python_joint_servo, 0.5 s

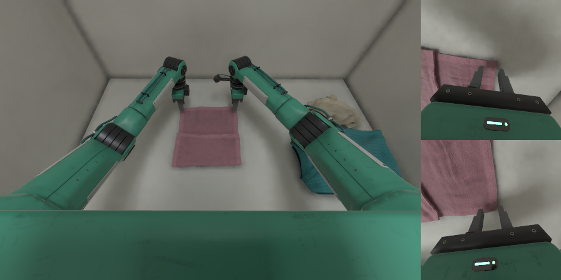R joints 58 8 -53 48 46 -89 -60, 745 -116 866, -1 0 -100, 100 0 -1, 34. L joints 52 6 -38 51 33 -94 114, 742 140 867, 0 0 -100, 100 0 0, 34. Torso joints 741. Base. Head 0 57. Camera 127 0 1517, 54 0 -84, 0 -100 0
right.servo_j([1.010, 0.138, -0.932, 0.843, 0.810, -1.555, -1.046])
right.gripper.move(0.034)
left.servo_j([0.915, 0.112, -0.672, 0.893, 0.579, -1.640, 1.994])
left.gripper.move(0.034)
torso.move(0.741)
base.move(0.000, 0.000, 0.000)
head.move(0.002, 0.999)

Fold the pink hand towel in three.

right.servo_j([0.983, 0.119, -0.939, 0.787, 0.795, -1.494, -1.067])
left.servo_j([0.888, 0.102, -0.674, 0.847, 0.564, -1.578, 1.978])
head.move(0.002, 0.997)
